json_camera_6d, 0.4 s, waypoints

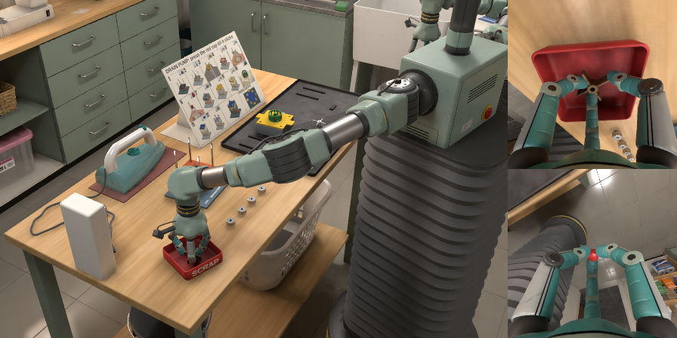R 604 -388 2016, 0 82 57, 100 -5 7, 9, tips 0 -12 147, 12 7 146, -11 6 146. L -163 227 1496, 1 82 57, -90 -24 35, 24, tips 0 33 147, 12 -7 146, -11 -8 145. Base. Camera 1060, 0 -82 -57
{"right": {"position": [0.604, -0.388, 2.016], "rotation": [-0.082, -0.571, 0.817, 0.997, -0.048, 0.066], "gripper": 0.009, "thumb": [0.000, -0.012, 0.147], "index": [0.012, 0.007, 0.146], "middle": [-0.011, 0.006, 0.146]}, "left": {"position": [-0.163, 0.227, 1.496], "rotation": [-0.428, 0.516, -0.742, -0.904, -0.239, 0.355], "gripper": 0.024, "thumb": [0.000, 0.033, 0.147], "index": [0.012, -0.007, 0.146], "middle": [-0.011, -0.008, 0.145]}, "base": [0.000, 0.000, 0.000]}

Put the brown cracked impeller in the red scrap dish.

{"right": {"position": [0.604, -0.388, 2.016], "rotation": [-0.082, -0.572, 0.817, 0.997, -0.048, 0.066], "gripper": 0.000, "thumb": [0.001, -0.006, 0.144], "index": [0.003, 0.001, 0.141], "middle": [-0.005, 0.003, 0.144]}, "left": {"position": [-0.163, 0.229, 1.497], "rotation": [-0.426, 0.517, -0.743, -0.905, -0.238, 0.353], "gripper": 0.034, "thumb": [0.000, 0.038, 0.147], "index": [0.017, -0.010, 0.146], "middle": [-0.016, -0.010, 0.146]}, "base": [0.000, 0.000, 0.000]}
